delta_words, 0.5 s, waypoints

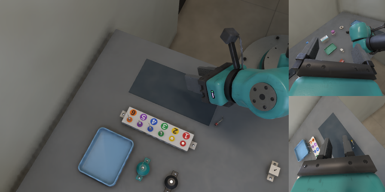R 90 581 286, -62 63 48, 75 29 59, 32. L 374 363 175, -85 24 -47, -35 42 84, 94. Camera 656, -5 92 39, 100 6 0

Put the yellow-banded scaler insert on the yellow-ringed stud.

R right 19 down 24 away 24 tipaway 23 ccw 17 tipleft 1 L right 0
